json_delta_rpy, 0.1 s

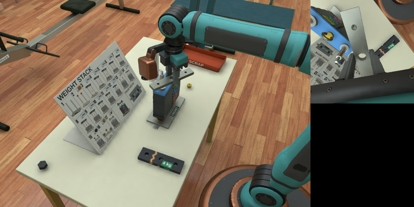R 411 312 292, 0 -1 -100, -98 -21 0, 32. Base. Camera -282 629 914, 67 -24 -71, -34 -94 0

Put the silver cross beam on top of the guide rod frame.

{"arm": {"position": {"x": 19.5, "y": -5.0, "z": 9.7}, "rotation": {"roll": 0.2, "pitch": 0.1, "yaw": 6.0}, "grip": 0.01}}
